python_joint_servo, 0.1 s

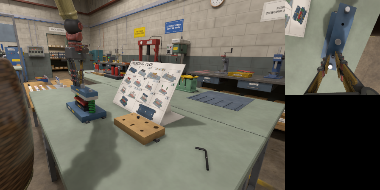R joints -22 17 41 93 0 28 -71, 514 194 1034, 1 0 -100, -100 -4 -1, 21. Torso joints 428. Base. Camera 58 -518 1178, 81 53 -26, 55 -83 2
arm.servo_j([-0.380, 0.300, 0.708, 1.632, 0.003, 0.490, -1.238])
arm.gripper.move(0.021)
torso.move(0.428)
base.move(0.000, 0.000, 0.000)

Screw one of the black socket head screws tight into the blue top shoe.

arm.servo_j([-0.380, 0.302, 0.706, 1.630, 0.007, 0.494, -1.739])
